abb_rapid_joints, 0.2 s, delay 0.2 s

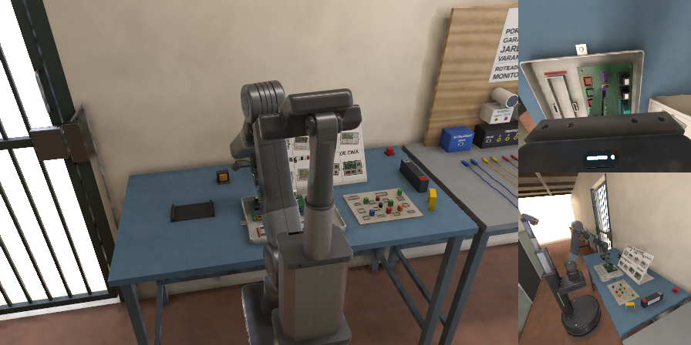R joints -10 31 97 0 51 100, 497 9 897, 0 -1 -100, 100 0 0, 4. Torso joints 410. Base. Camera -721 185 1771, 84 -12 -53, -16 -99 -3
MoveAbsJ [-9.8,31.1,97.4,-0.4,51.2,99.8], vmax, fine, tool0;
g_MoveTo 4.2;
Set_torso [409.9];
Set_base [0.0,0.0,0.0];

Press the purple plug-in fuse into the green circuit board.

MoveAbsJ [-11.7,33.6,97.3,0.0,48.7,101.4], vmax, fine, tool0;
g_MoveTo 0.2;
Set_base [0.1,-0.2,0.0];
